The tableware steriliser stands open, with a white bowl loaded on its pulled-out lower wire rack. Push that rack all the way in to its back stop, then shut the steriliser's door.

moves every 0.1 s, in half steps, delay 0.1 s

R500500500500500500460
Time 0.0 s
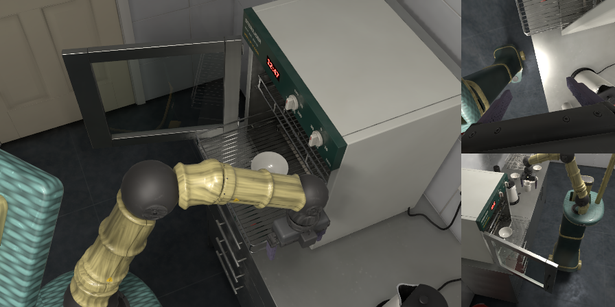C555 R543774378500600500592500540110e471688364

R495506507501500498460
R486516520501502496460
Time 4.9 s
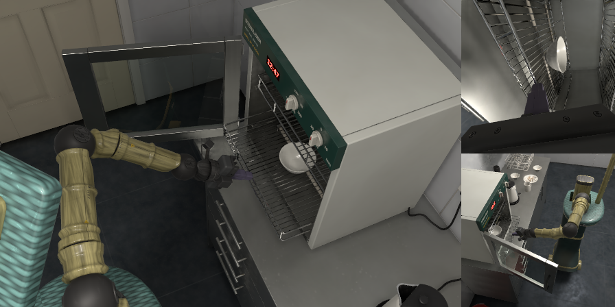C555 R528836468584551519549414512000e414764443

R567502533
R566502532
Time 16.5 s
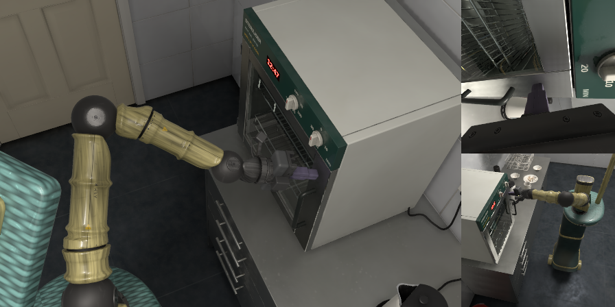C555 R560769424594533512532405504000e434719427

R454500499500500500540
R427500492500500500540
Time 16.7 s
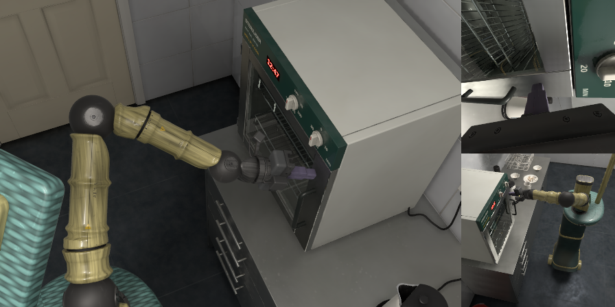C555 R556769425594533512532406504012e429719427

R413498487501500498540
R415498488500500500540
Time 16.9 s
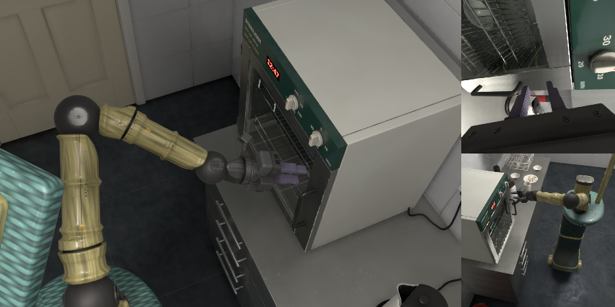C555 R546769423594532513532405504052e419719426

R423500491500502500540
R440500491500502500537
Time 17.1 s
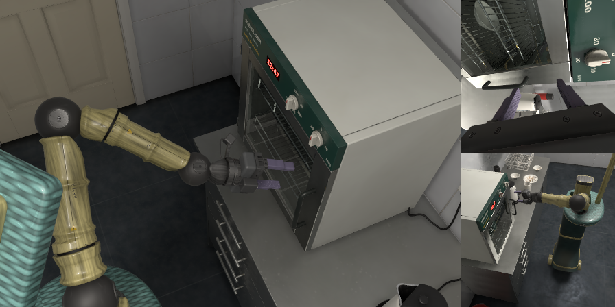C555 R537769423594532512532405504092e410719424

R457500494
R481500496
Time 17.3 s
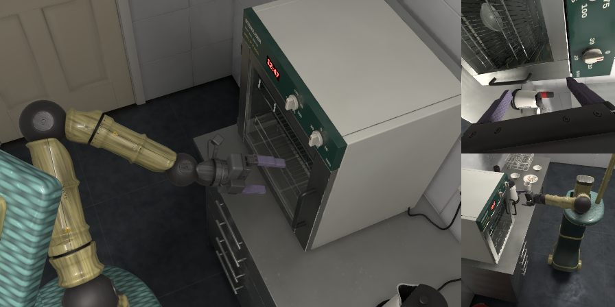C555 R532769422594532512532405504110e405719423

hold
hold
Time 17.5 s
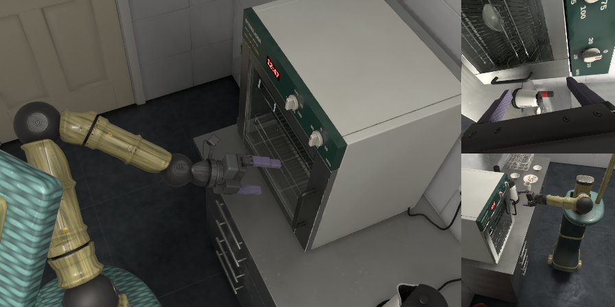C555 R532769422594532512532405504110e404719422

hold
hold
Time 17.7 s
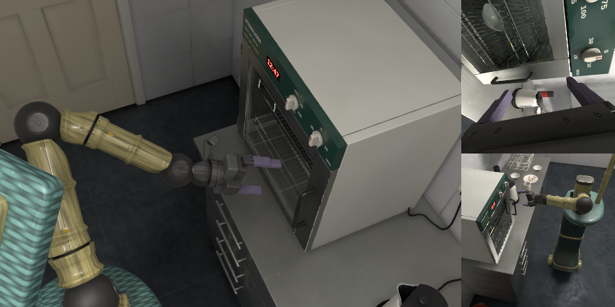C555 R532769422594532512532405504110e404719422

R500500500
hold
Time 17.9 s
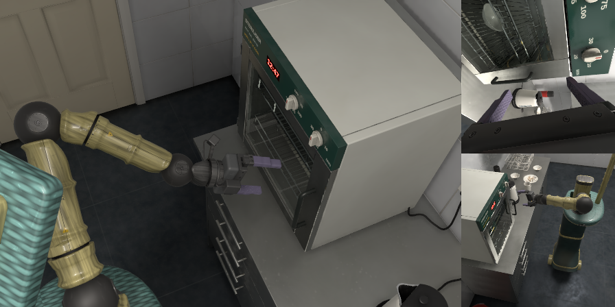C555 R532769422594532512532405504110e404719422

hold
hold
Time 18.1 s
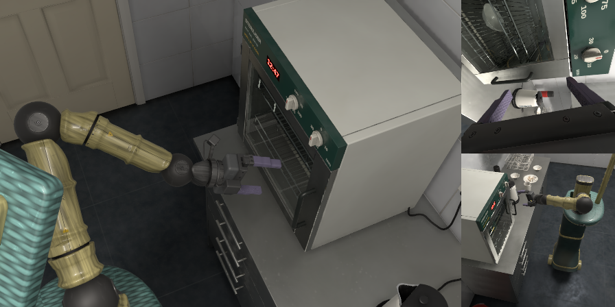C555 R532769422594532512532405504110e404719422

hold
hold
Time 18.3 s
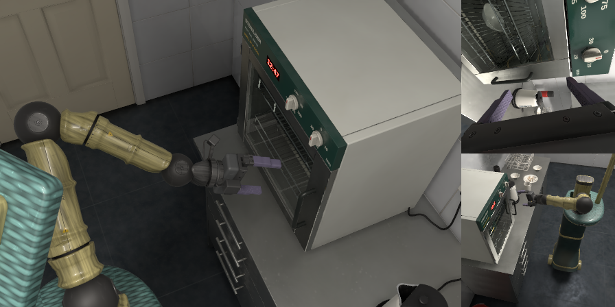C555 R532769422594532512532405504110e404719422

hold
hold
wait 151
done
